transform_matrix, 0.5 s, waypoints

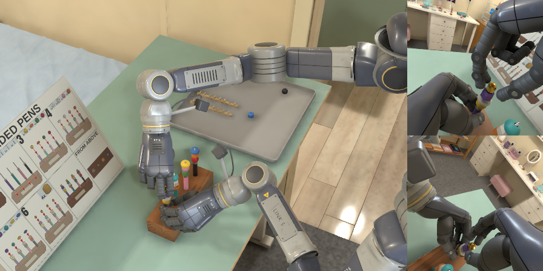R 576 13 157, 0 0 -100, -16 99 0, 16, tips 15 31 125, 24 62 125, 6 62 125, -10 40 66, -21 39 59. L 577 16 86, 73 -37 -57, -45 -89 0, 6, tips 15 -36 124, 21 -56 125, 4 -58 126, -12 -52 122, -27 -53 109. Base. Camera 393 808 1111, 9 -71 -70, -99 -12 0
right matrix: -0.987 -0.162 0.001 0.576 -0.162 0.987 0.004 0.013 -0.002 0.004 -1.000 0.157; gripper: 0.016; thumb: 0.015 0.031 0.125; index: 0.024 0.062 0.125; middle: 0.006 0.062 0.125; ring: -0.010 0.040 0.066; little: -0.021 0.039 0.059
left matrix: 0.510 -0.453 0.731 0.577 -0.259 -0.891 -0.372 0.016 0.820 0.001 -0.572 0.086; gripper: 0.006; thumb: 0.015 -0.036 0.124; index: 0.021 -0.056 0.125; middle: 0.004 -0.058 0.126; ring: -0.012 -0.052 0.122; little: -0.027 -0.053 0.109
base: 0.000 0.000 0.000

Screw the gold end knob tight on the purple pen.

right matrix: -0.994 0.113 0.001 0.577 0.113 0.994 -0.007 0.013 -0.002 -0.007 -1.000 0.157; gripper: 0.005; thumb: 0.015 0.037 0.124; index: 0.024 0.056 0.125; middle: 0.006 0.058 0.125
left matrix: 0.510 -0.453 0.731 0.577 -0.259 -0.891 -0.372 0.015 0.821 0.001 -0.572 0.086; gripper: 0.000; thumb: 0.016 -0.047 0.120; index: 0.021 -0.049 0.123; middle: 0.004 -0.050 0.122
